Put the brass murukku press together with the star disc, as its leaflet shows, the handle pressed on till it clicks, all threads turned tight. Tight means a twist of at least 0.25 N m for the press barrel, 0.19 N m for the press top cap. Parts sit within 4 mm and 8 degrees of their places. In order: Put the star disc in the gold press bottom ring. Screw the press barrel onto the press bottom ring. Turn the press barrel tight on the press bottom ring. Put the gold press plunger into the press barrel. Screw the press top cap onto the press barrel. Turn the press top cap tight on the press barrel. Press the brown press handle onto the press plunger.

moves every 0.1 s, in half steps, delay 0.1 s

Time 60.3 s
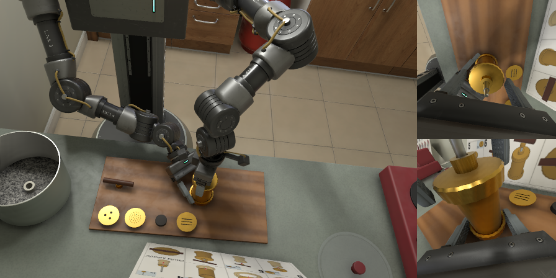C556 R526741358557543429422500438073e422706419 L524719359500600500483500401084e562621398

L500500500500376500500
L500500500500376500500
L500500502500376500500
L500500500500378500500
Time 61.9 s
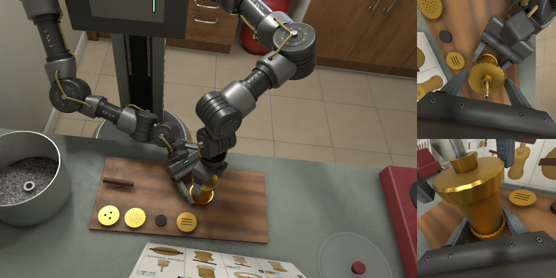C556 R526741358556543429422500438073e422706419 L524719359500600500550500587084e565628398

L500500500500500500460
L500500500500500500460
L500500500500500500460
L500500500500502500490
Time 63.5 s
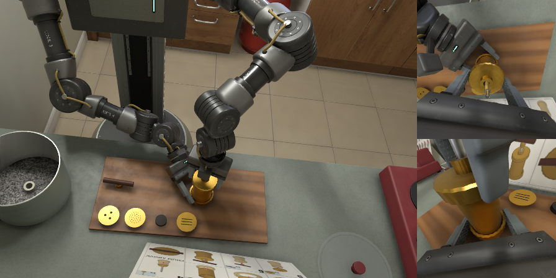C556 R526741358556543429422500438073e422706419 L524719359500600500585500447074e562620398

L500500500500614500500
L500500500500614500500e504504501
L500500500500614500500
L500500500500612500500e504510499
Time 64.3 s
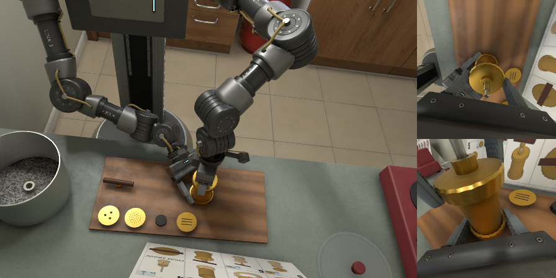C556 R526741358556543429421500438073e422706419 L524719359500600500464500407074e561619398

L500500500500542500500
L500500500500524500500
hold
hold
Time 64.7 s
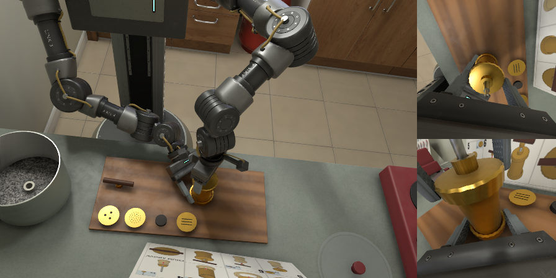C556 R526741358556543429421500438073e422706419 L524719360500600500448500415073e561618398

hold
L500500498500504500500
L500500498500506500500
L500500498500508500500
L500500500500510500500
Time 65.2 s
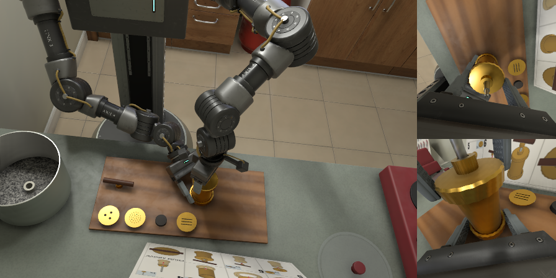C556 R526741358556543429421500438073e422706419 L524719359500600500446500416073e561618398

L500500500500510500500
L500500500500510500500
hold
hold
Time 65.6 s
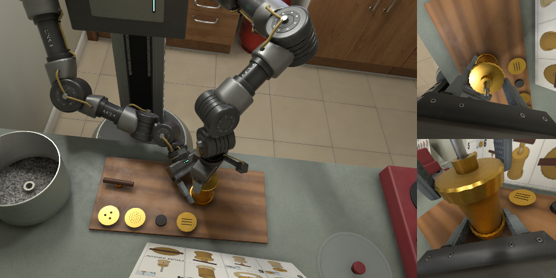C556 R526741358556543429421500438073e422706419 L524719359500600500442500418073e560618398

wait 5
L500500500500504500500
L500500500500506500500
L500500500500510500500
L500500500500512500500
L500500500500512500500
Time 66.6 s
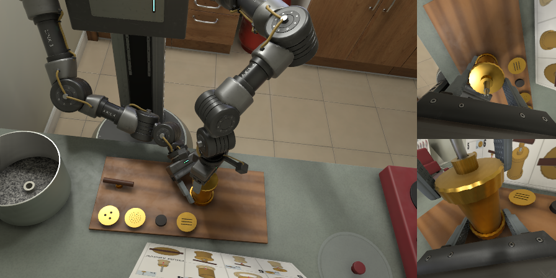C556 R526741358555543428421500439073e422706419 L524719359500600500440500420073e560618398

L500500500500510500500
hold
L500500500500508500500
hold
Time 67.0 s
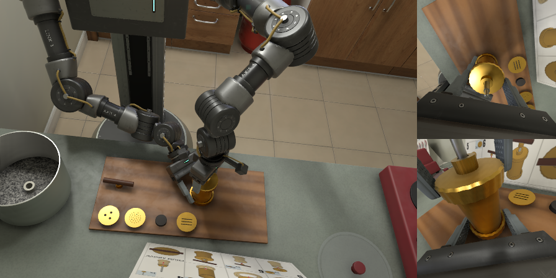C556 R526741358555543428421500439073e422706419 L524719359500600500439500421073e560618398

hold
L500500500500506500513
hold
hold
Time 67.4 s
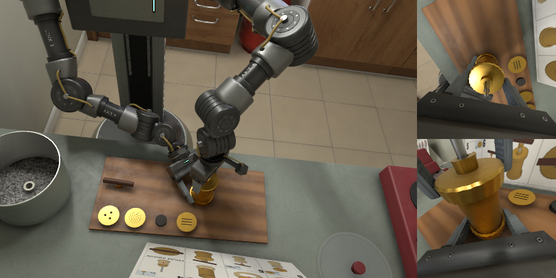C556 R526741358556543429421500439073e422706419 L524719359500600500438500422083e560618398

L500500500
L500494500
L500466500500496500500
L498432500500490500460
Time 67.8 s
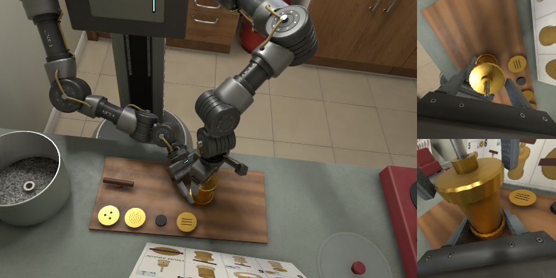C556 R526741358557543429422500438073e422706419 L524716359500600500438500422086e560616399

L489396502500484500460
L474382504500480500460
L438404508500478500468
L401440511502478500500
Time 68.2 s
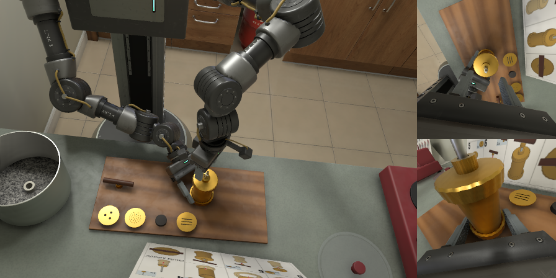C556 R526741358556543429422500438073e422706419 L517697360500600499449499414046e559605402

L371484514502476499500
L361514513500476498500
L358534517500476500500
L358538517500478502500
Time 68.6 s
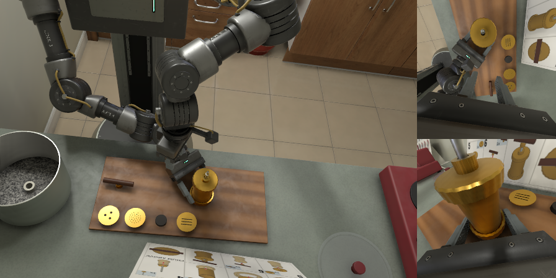C556 R526741358556543429422500438073e422706419 L491699363500600500463500407040e541606396

L360540517500478502500
L364546516500478500500
L384560513500476500500
L411578509500476500500
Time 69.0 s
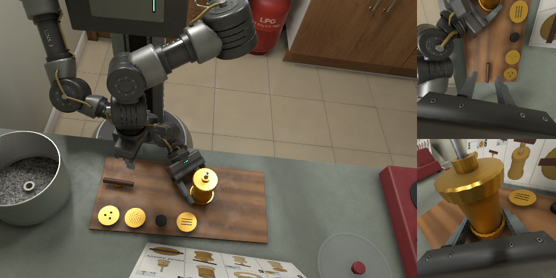C556 R526741358556543429422500438073e422706419 L469707365500600500475501403040e520615392

L443592507500480502500
L468594503498486501500
L487588503
L496572501
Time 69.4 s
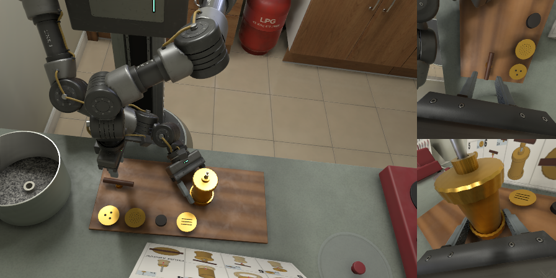C556 R526741358557543429422500438073e422706419 L461726366500600500486500401040e511628390

L500542500500500500500
hold
hold
hold
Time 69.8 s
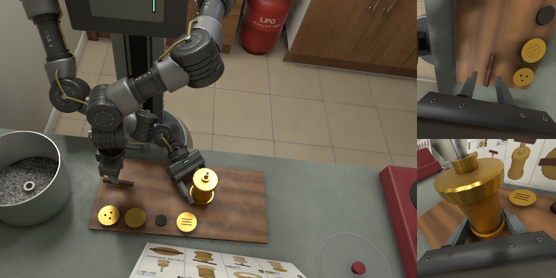C556 R526741358556543429422500438073e422706419 L461730366500600500486500401040e510632390

hold
L499520494500496502500
L499542487500494502500
L500558490
L499554494498498500460
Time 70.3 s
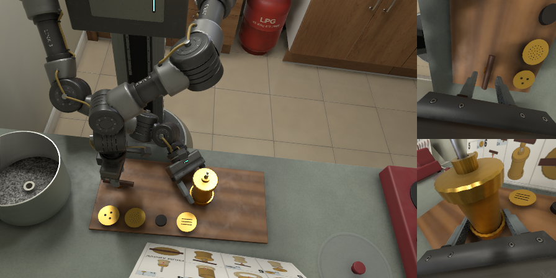C556 R526741358556543429422500438073e422706419 L461736365499600500488500401040e509637390

L500534498
L500514500
L500502500
hold
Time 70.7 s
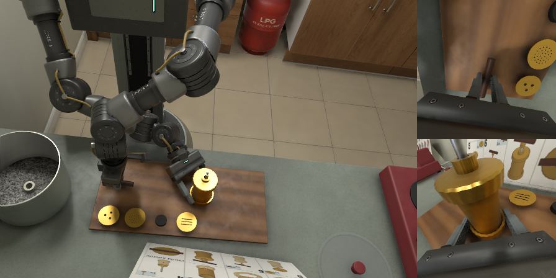C556 R526741358556543429422500438073e422706419 L461740364500600499489499401015e508640390

hold
L500496500
L508468500
L521436499e530444497
L554412499
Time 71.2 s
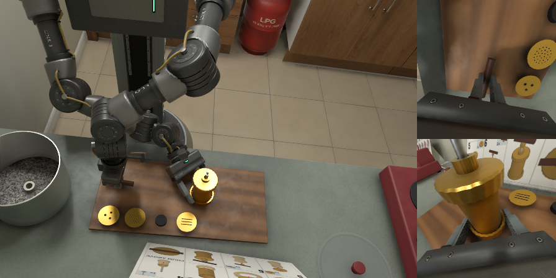C556 R526741358556543429422500438073e422706419 L462737364500600499489499401015e511636390

L587408499502498500500
L610410498
L616412495
L616414497
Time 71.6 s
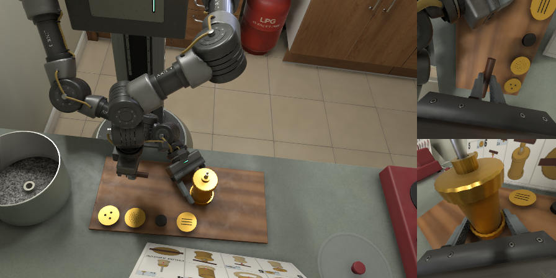C556 R526741358557543429422500438073e421706419 L478720364499600499489499401015e530622391

L618412496
L620414498
L620414496500498498500
L618416498
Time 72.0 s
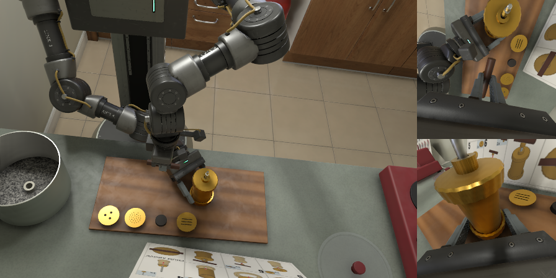C556 R526741358556543429422500438073e421706419 L503702363499600499490499401015e550610397

L614420497
L606456497e570468542
L589498497
L558538498
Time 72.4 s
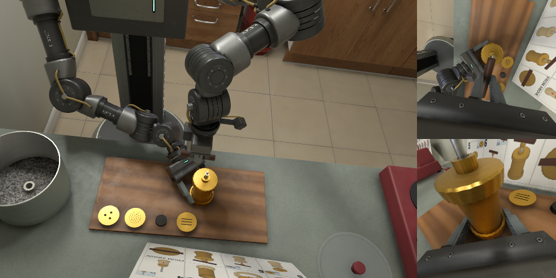C556 R526741358556543429422500438073e422706419 L523693363499600499490499400015e564604405

L525550498
L504538499
hold
L498502500
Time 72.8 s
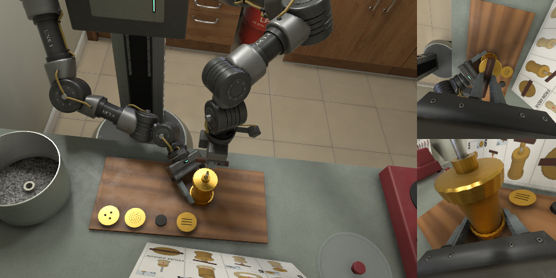C556 R526741358556543429422500438073e422706419 L526700362500600500490500400015e566608404

hold
hold
L499498498
L495498495
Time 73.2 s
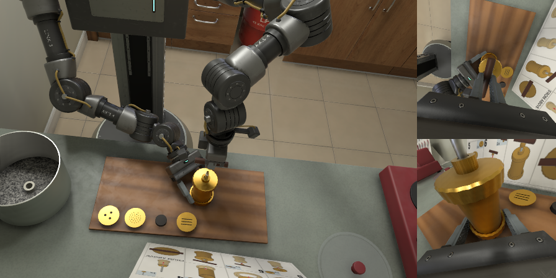C556 R526741358556543429422500438073e422706419 L526700362500600500490500400015e566608404

L494498490
L495500488
L495502488
L495504488
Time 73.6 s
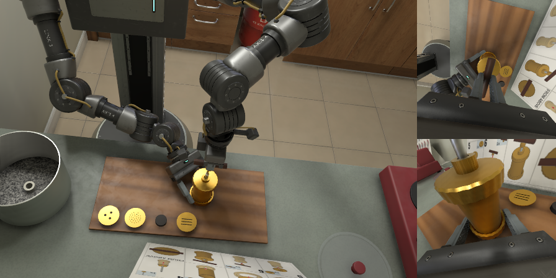C556 R526741358556543429422500438073e422706419 L525700361500600500490500400015e564608403

L496504491
L497504495
L499506498
L500506500
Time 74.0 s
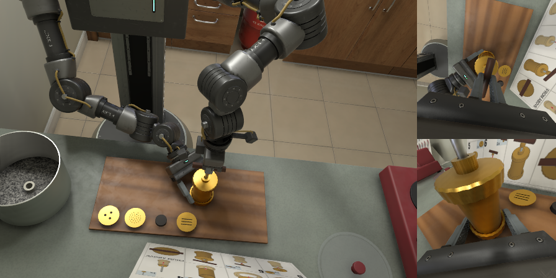C556 R526741358556543429422500438073e422706419 L525701359500600500490500400015e563609402

L500506500
L500506500
L500508500
L500510500
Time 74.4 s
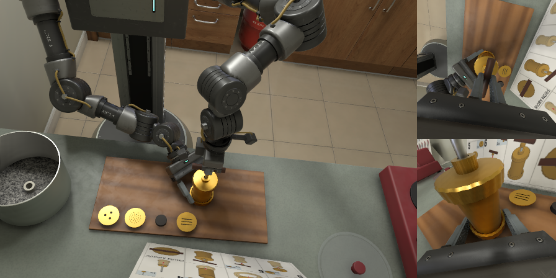C556 R526741358556543429422500438073e422706419 L525702359500600500490500400015e563610402

L500510500
hold
hold
hold
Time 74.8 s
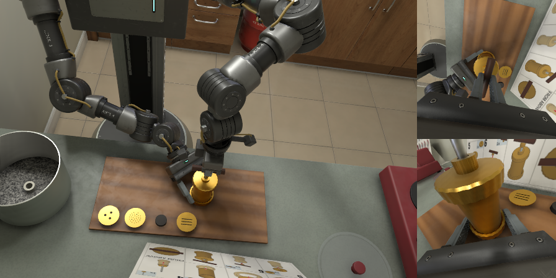C556 R526741358556543429422500438073e422706419 L525703359500600500490500400015e563611402

L500506502
L500512502
L500516500
L500518500502500500500
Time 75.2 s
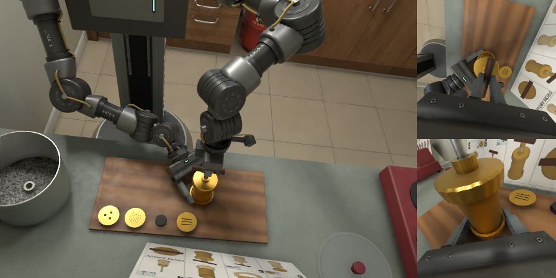C556 R526741358556543429422500438073e422706419 L525704359500600499490499400015e563611402

L500524500
L500528500
L500528500
hold
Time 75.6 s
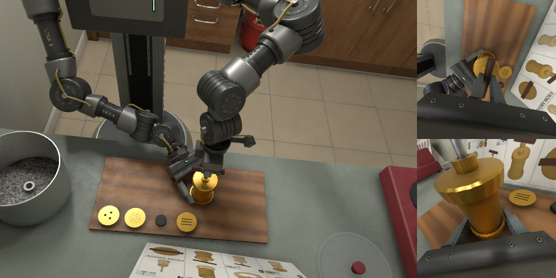C556 R526741358556543429422500438073e422706419 L525705359500600500490500400015e563612401

hold
L502516500
L502506500
L502500500
L500494502
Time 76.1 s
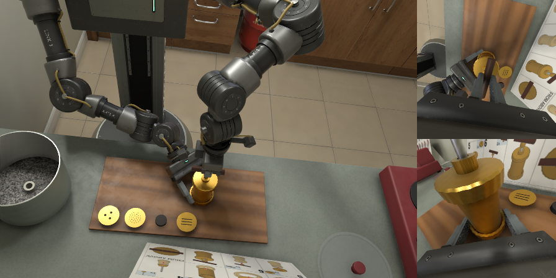C556 R526741358556543429422500438073e422706419 L525705359499600500490500400015e563612401

L500492502
hold
L500494500
hold
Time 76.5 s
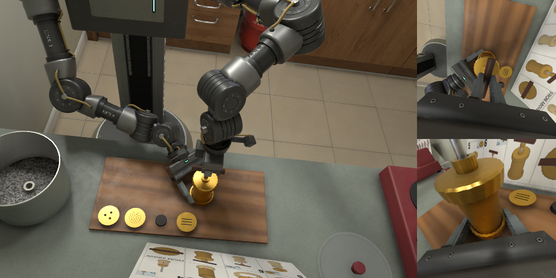C556 R526741358556543429422500438073e422706419 L525704359500600500490500400015e563611401

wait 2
L500502500
R500500500500500500519 L500504500500500500536
L500504500
hold
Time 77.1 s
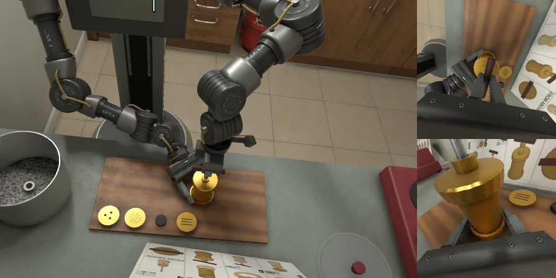C556 R526741358556543429422500438078e422706419 L525704359499600500490500400023e563612401

hold
hold
hold
R497496503 L500496502500500500519
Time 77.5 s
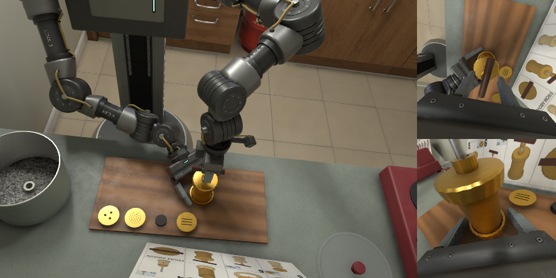C556 R526741358556543429422500438092e422706419 L525704359499600500490500400051e563612401

R482486522 L500476502
R465474543 L500452500
R452464560 L498428500
R447460565 L498420501
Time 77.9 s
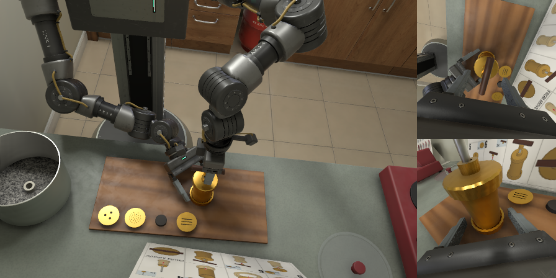C556 R520737364556543429422500438092e414707418 L525697359499600500490500400070e563607403

R453464558 L498428501
R462474546 L500446500
R479484526 L500470500
hold
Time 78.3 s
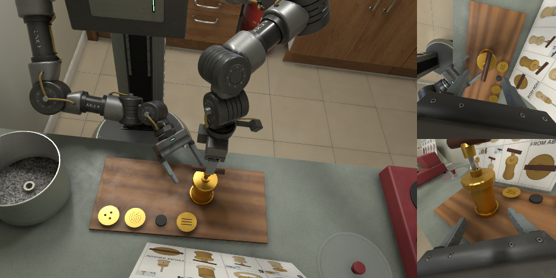C556 R513732373557543429422500438092e406708417 L525686359499600500490500400070e563601406

hold
R500500500
hold
hold
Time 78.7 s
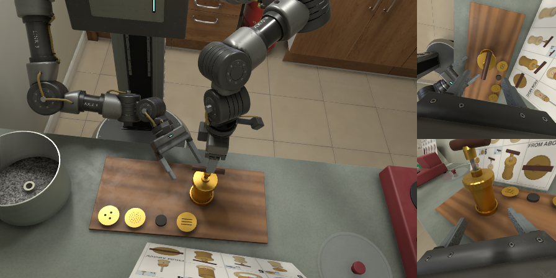C556 R513732373556543429422500438092e406708417 L525686359499600500490500400070e562601406

hold
hold
hold
hold
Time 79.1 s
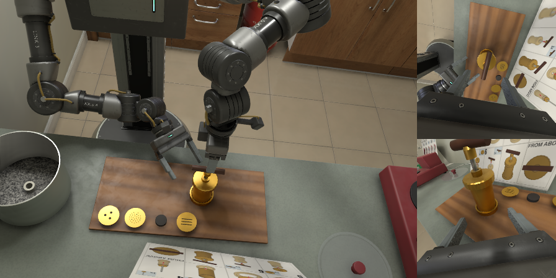C556 R513732373556543429422500438092e406708417 L525686359499600500490500400070e562601406

hold
hold
hold
hold
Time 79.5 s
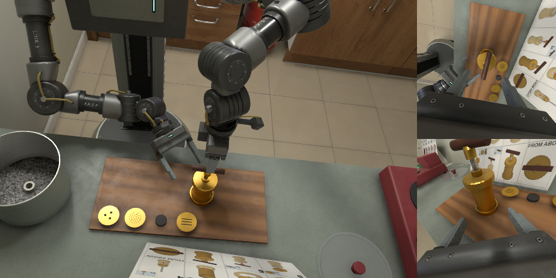C556 R513732373556543429422500438092e406708417 L525686359499600500490500400070e562601406

done
